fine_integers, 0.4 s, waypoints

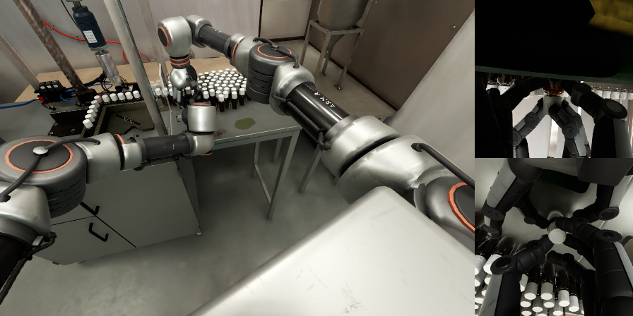R 755 -201 942, 0 0 -100, -12 99 0, 9, tips 0 -9 143, 23 11 146, 0 18 146, -23 -4 142. L 741 -197 908, 84 -10 -53, 10 99 -2, 21, tips 0 20 144, 23 -78 145, 0 -18 145, -23 -79 145. Camera 117 -39 1368, 56 -33 -76, -50 -86 0
75456,-20108,94174,1843,-31345,-36,934,0,-902,14339,2303,1126,14578,0,1802,14574,-2303,-354,14155,74071,-19733,90752,916,21280,-842,2073,0,2010,14378,2303,-7799,14507,0,-1833,14523,-2303,-7872,14475

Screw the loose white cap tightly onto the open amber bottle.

75436,-20279,94249,-1713,-31401,3,0,0,762,13459,2303,-122,14007,0,299,13999,-2303,-419,14136,74028,-19743,90734,874,21283,-799,625,0,-947,12849,2303,-7760,14524,0,2524,11864,-2303,-7834,14492
